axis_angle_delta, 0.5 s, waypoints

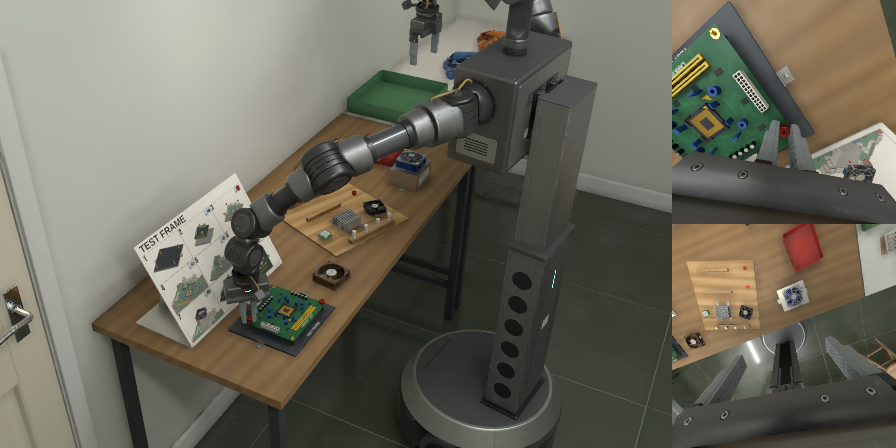R 376 -91 489, 0 0 -100, 0 -100 0, 110. L 356 761 47, 0 0 -100, 62 79 0, 14. Base. Camera -740 1876 1400, 49 -67 -56, -80 -59 1

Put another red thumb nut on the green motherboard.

right position: 0.0 0.1 0.0
left position: 0.0 0.0 0.0; rotation: 0.00 0.01 -1.00 7.7; gripper: 0.8
base: 0.0 0.0 0.0
